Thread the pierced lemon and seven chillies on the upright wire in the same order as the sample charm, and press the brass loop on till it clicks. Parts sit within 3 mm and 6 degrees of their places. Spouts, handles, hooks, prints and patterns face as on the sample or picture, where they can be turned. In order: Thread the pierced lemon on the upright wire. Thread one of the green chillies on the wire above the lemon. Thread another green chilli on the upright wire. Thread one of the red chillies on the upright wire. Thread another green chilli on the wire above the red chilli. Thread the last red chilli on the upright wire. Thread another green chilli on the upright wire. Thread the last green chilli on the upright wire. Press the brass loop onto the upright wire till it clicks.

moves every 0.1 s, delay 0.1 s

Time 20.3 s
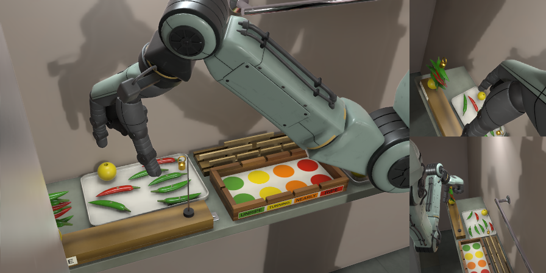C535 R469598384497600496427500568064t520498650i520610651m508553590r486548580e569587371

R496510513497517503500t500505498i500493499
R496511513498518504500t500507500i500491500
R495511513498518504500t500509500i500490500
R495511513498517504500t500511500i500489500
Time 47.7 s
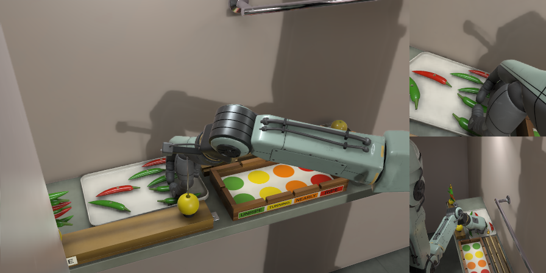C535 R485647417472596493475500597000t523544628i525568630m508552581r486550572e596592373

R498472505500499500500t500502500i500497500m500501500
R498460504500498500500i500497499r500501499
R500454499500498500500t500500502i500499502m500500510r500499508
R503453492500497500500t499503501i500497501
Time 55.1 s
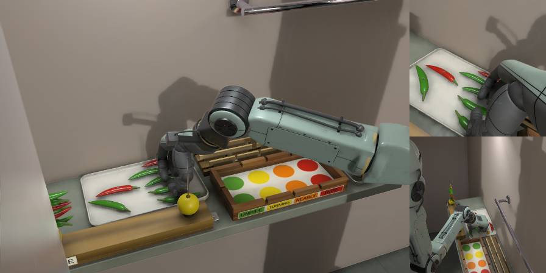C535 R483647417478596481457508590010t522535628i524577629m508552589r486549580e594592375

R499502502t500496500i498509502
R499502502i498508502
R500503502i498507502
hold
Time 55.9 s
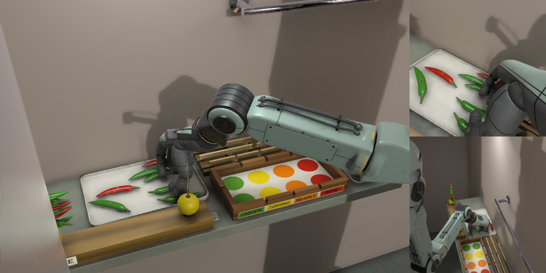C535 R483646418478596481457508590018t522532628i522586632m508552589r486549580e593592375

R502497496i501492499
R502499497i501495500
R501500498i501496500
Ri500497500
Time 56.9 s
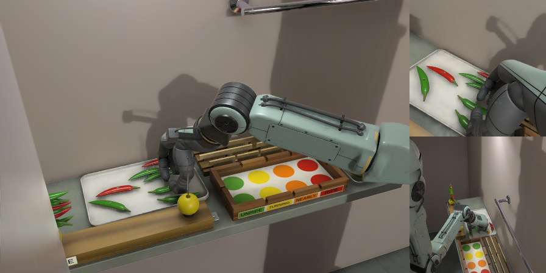C535 R483645417478596481457508590007t522536629i524573630m508552589r487549580e594592375

R500506500498501499500t500502500i500501500m500500501r499500500
R500506500498501499500
R500506500m500500501r500500501
hold
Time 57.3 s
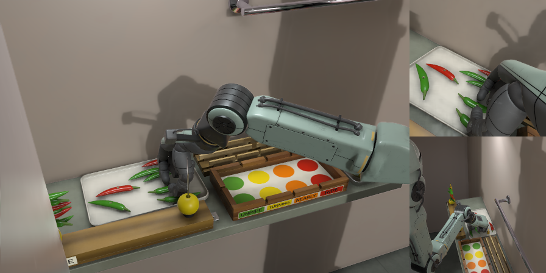C535 R483648417480596479458511590006t522538629i524574630m508552590r486549580e593592375

hold
hold
Rt500503500i500497501
Rt500505500i501496501
Ri501495500
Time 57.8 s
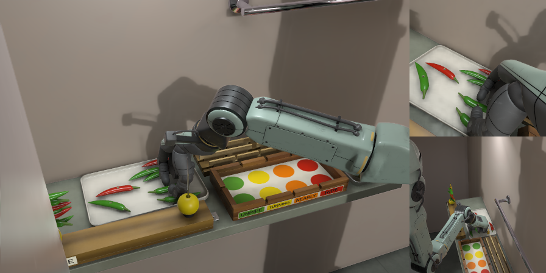C535 R483648417480596479458511590002t522541629i524572631m508552590r487549580e593592375

Rt500504500i501494500
Rt500499499i500499499
Rt500501498i500497498m500500499r500500499
Rt500504497i500495497m500500496r500500496
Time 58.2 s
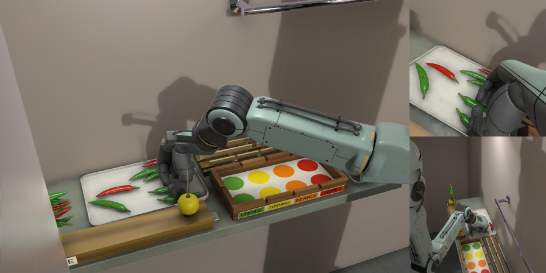C535 R483648417480596479458511590001t522541629i525570631m508552590r487549580e593592375

Rt501506497i501495497
Rm500500496r500500496
Rt501507497i501494497m500500496r500500497
Rm500500496r500500497
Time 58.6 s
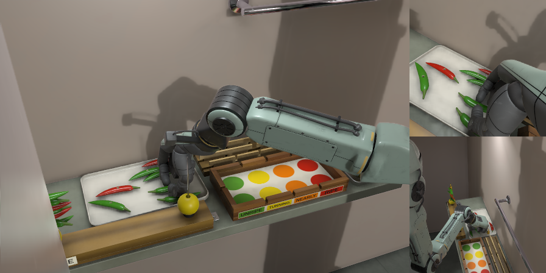C535 R483648417480596479458511590001t522541628i525569631m508552585r487549575e593592375

Rm500500496r500500497
Rm500500496r500501497
R500501500t500504498i501496498m500500496r500501497
Rt500503499i501497499m500501497r500501497
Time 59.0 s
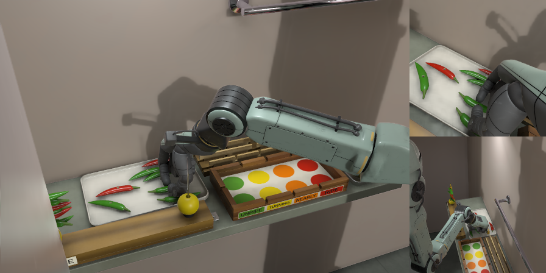C535 R483648417480596479458511590000t523541629i524570631m508552579r487549571e593592375

R500502500m500501499r500501499
Rm500501501
R500499500m500500502r500500501
R500496500t500504498i500496498m500500501
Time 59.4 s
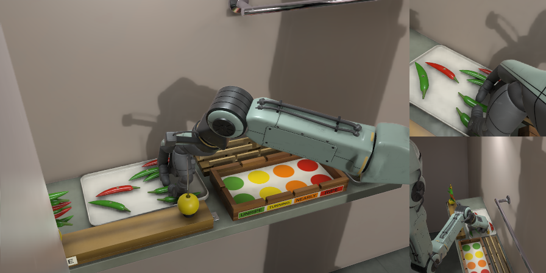C535 R483648417480596479458511590001t522541629i525569631m508553579r487550570e593592375

R500493500
R500491500t500505498m500500499r500501499
R500493500
Rm500500498
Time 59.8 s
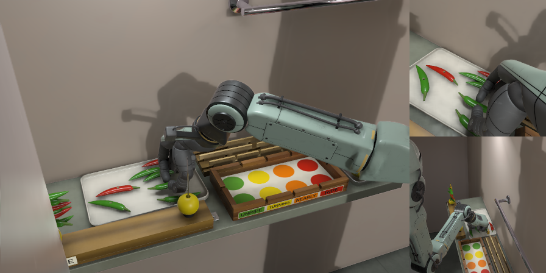C535 R483645417480596479458511590001t522541629i524569631m508553579r487551570e593592375

R500499500
hold
hold
R500494500
R500486499
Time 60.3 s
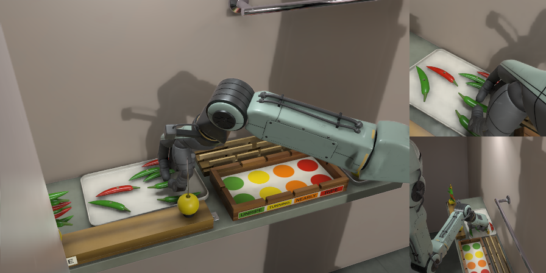C535 R483644417480596479458511590001t522541629i524569631m508553577r487551570e593592375

R501475497
R503465495500501500500
R504459491500502500500t501505498i501495498r500500499
R505457488501502500500m500501499
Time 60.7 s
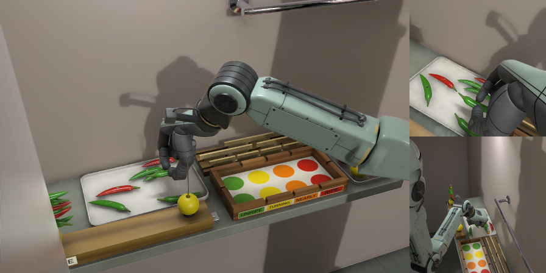C535 R484631415479596479459511591001t522541629i524569631m508553577r487551570e593592375

R506456486501502500500t501506497i501494497r500501498
R507456484500503499500t501507497
R508461481500503499500m500500499
R510467476
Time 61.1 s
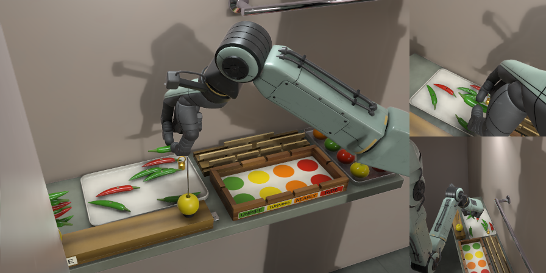C535 R487612408478596482463509592001t522542629i524569631m508554576r487552568e591592374

R513479471500501500500
R514492470
R511499476
R507501485
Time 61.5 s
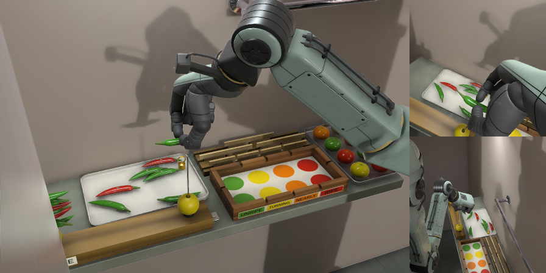C535 R493605396477596483465508593001t522542629i524569631m508554576r487552567e595592373

R503502493
hold
hold
hold
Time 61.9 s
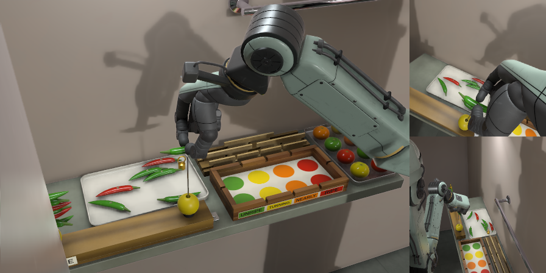C535 R494605394478596482465509593001t522542629i524569631m508554576r487552567e596592372

R500501499501499500500
R500504499501497500500
R501508500501497500500
R501511500501498501500
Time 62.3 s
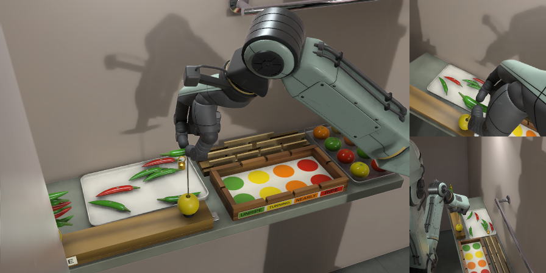C535 R494607394478596483462508592001t522542629i524569631m508554576r487552567e598592372

R500515500
R500520500
R500529500
R500536500
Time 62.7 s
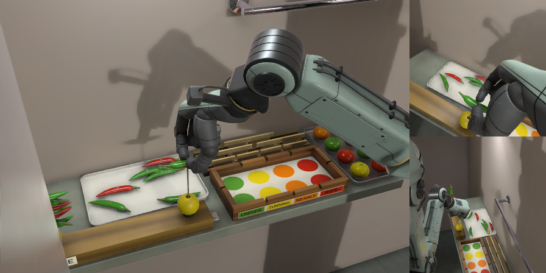C535 R494616394478596483461507592001t523542629i524569631m508554576r487552567e602592372

R500538500
R500534500
R501523499
R500513499
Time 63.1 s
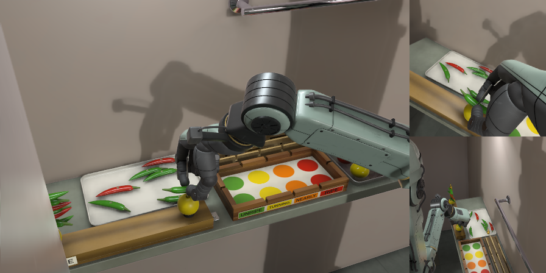C535 R494630394478596483461507592001t523542629i524569631m508554576r487552567e607592372

R499506500
R500502500
hold
hold
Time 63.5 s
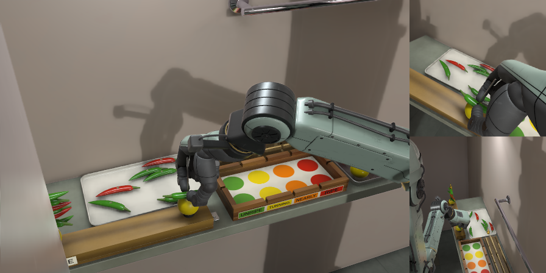C535 R494631394477596483461507592001t523542629i524569631m508554576r487552567e607592372

R500500500t500505498i501495498
R500499500t500502499i500498499
Rt500499500i500501500
hold
R500499500t500499500i500501500
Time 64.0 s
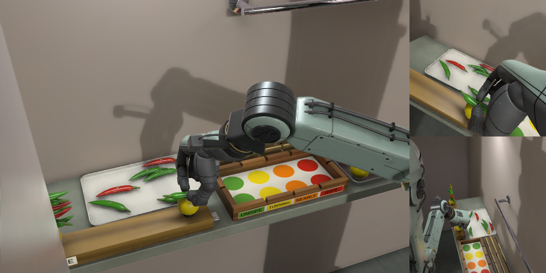C535 R494631394477596483461507592002t523541629i524570631m508554576r487552567e607592372

R500498500t500498500i500502500
R501493500t500496500i499503500
R502484501t500494500i499506500m500499504r500498503
R504471502t500496500m500499507r500497507
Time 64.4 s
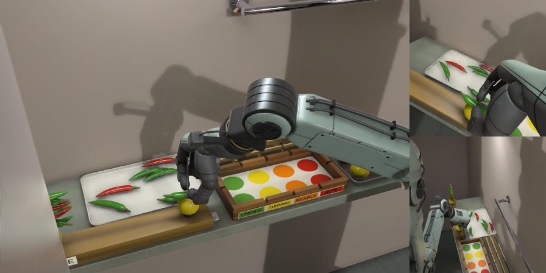C535 R495627394477596483461507592007t523538629i524573631m508554576r487552568e607592372

R505461502m500500507r500497508
R505455503m500500507r500498507
R504455503500502499500t500502500i501498500m500499508r500499506
R496462504501508500500t500501499i501498499m500499506r500500504
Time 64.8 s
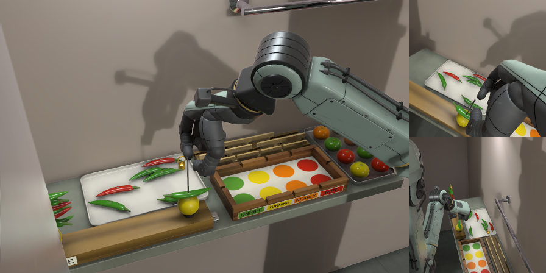C535 R497609395477596483462507592010t522536629i523576631m508553586r487548577e602592372

R487470504502514500500t500504499i501496498m500500501r500501500
R481481503502517500500t500502500i500499500m500500501r500500501
R478491502501518500500t500501500i500498500
R477497502501518500500t500502499i500497499m500500498r500500498
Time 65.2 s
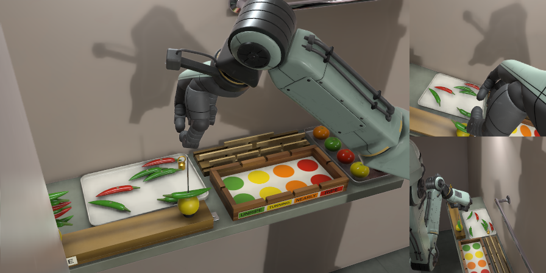C535 R489600397473596492485505599005t523539628i524574630m508552589r487548579e586591372

R477500503502518500500t500498500i499500500m500500501r500500501
R476504503502518499500t500500501r500500501
R474509503502518499500
R473517504502516500500
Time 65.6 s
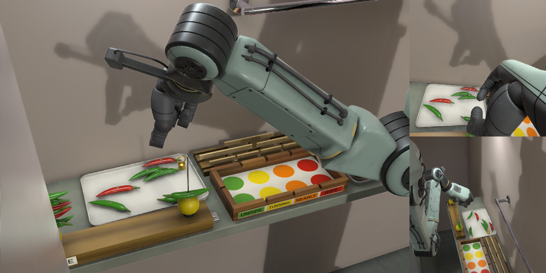C535 R479601399473596502514502599005t523538629i524574630m508552590r487548580e570587370

R474525504501514500500i500501500
R478532504501509500500
R482537504500504500500
R485539504
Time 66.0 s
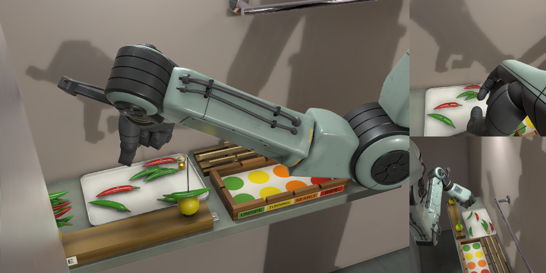C535 R468615401475596507529500596006t523539629i524574630m508552590r487548580e561584370

R487540504
R487540504500499501500
R488538503
R491529502
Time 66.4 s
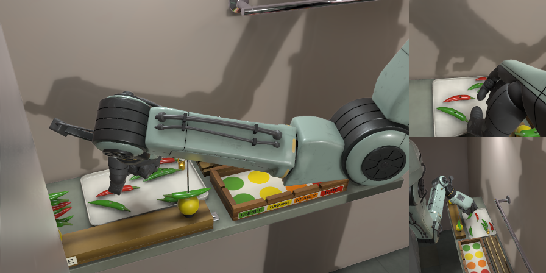C535 R462633402474596508529500596006t523539629i524575630m508552590r487548580e558582370

R494518502
R497508501
R500502500
hold
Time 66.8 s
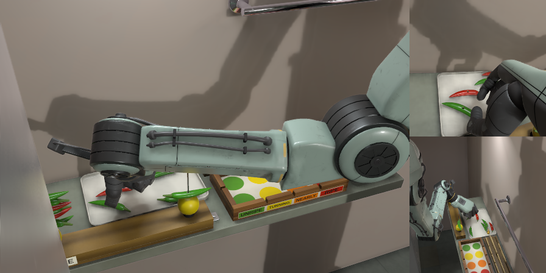C535 R461638403474596507528500596006t523539629i524575630m508552590r487548580e557582371

R500500500
R499501500
R497505501
R494511502
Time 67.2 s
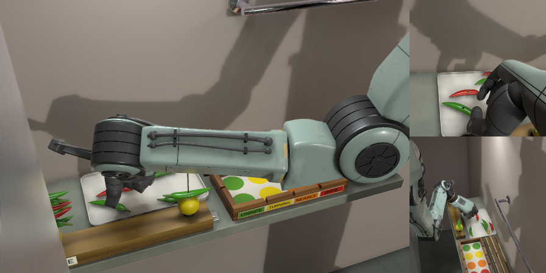C535 R460639403474596507528500596006t523539629i524575630m508552590r487548580e556582371

R490517503
R488520504501500501500
R491516503
R496510502500500500500
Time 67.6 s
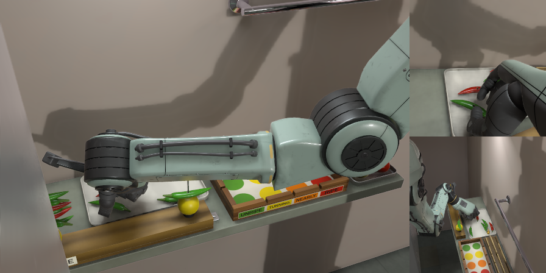C535 R456647404473596508528500596006t523539629i524575630m508552590r487548580e551579371

R498504501
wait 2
Rt500502500i500498500
Rt500505499i501495500
hold
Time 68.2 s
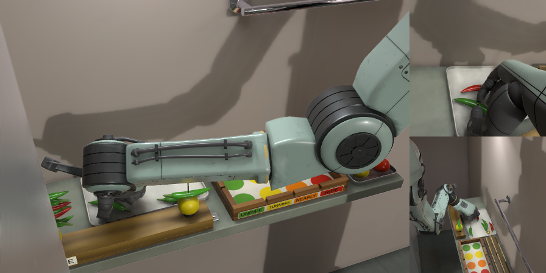C535 R455648405473596508528500596003t523540629i524573630m508552590r487548580e550578371

Rt500504500i501495500
Rt500498500i499500500
Rt500500499i500498499m500500499r500500499
Rt500503497i500496497m500500496r500500496
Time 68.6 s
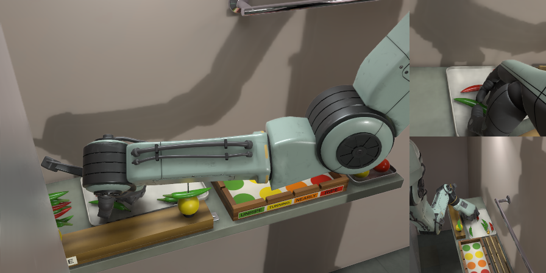C535 R455648405473596508528500596001t523541629i524570631m508552590r487548580e550578371

Rt500506497i501494497
Rm500500496r500500496
R500500500m500500496r500500497
Rm500500496r500500497
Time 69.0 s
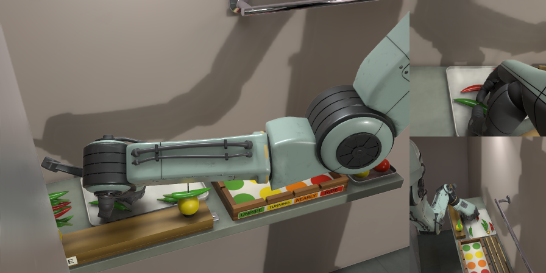C535 R455648405473596508528500596000t522542628i524570630m508552585r487548575e550578371

Rm500500496r500500497
Rm500500496r500501497
R500499500
R500492500m500500496r500501497
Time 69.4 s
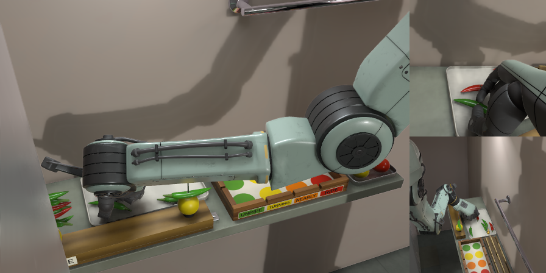C535 R455648405473596508528500596000t522542628i524570630m508552580r487549571e550578371

R501484500500499500500
R507476498500496500500t501506498m500501497r500501497
R513471497500492500500
R517469496500490500500
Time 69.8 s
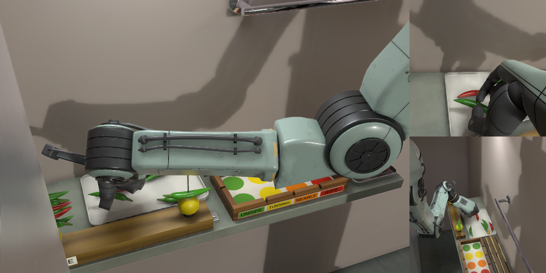C535 R458638404473596506522500598001t522542628i524570630m508553576r487550568e557582371

R520470495500488500500m500501499r499502499
R522472495500486500500
R524472495500485500500
R527470494500484500500
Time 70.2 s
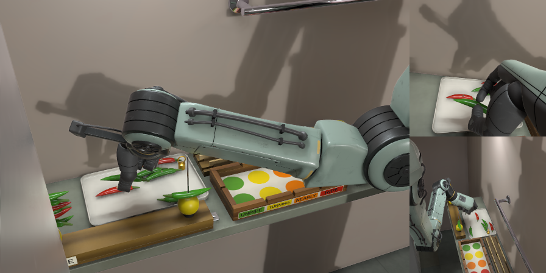C535 R468625401472596500502500600001t522542629i524570630m508554575r486552567e572588372

R529468493500483500500
R530466492500482500500
R533468492500482499500
R536474491500484499500
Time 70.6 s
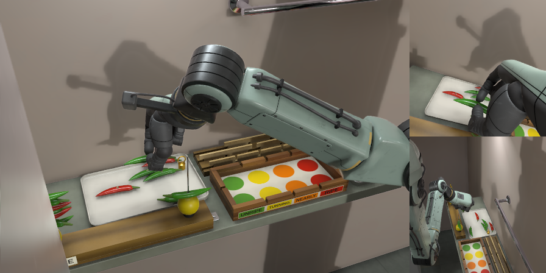C535 R481610397473596493475500597001t522542629i524570630m508554575r486552567e587591372

R535482491500488500500
R527492493
R517499495
R507501497
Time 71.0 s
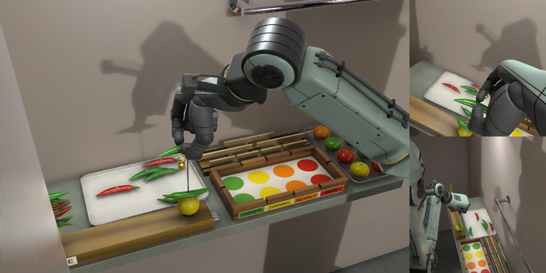C535 R493605394473596490465500594001t522542629i524570630m508554575r486552567e599592372

hold
R500501500
hold
hold
R501502500
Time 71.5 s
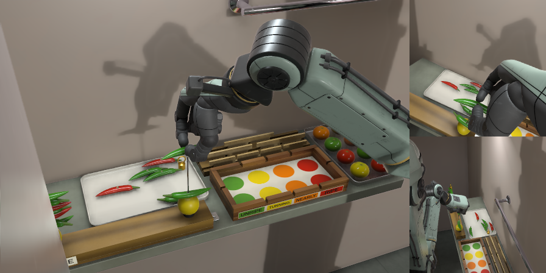C535 R494605394474596490465500594001t522542629i524570630m508554575r486552567e599592372

R502504500500502500500
R502504500
R501505500
R500509500
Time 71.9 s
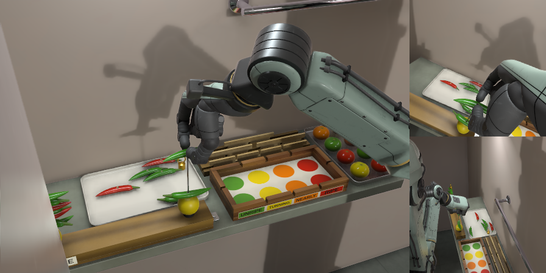C535 R494607394474596491467500594001t522542629i524570630m508554575r486552567e601592372

R500515500
R500524500
R500532500
R500536500
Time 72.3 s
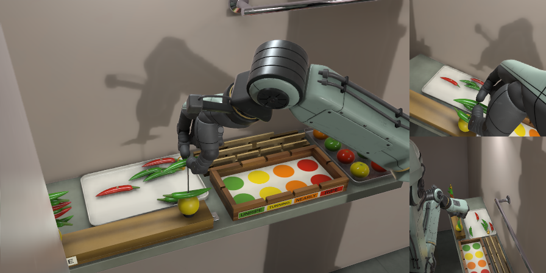C535 R494615394474596491467500594001t522542629i524570630m508554575r486552567e605592372

R501535500
R501525500
R500515500
R500507500
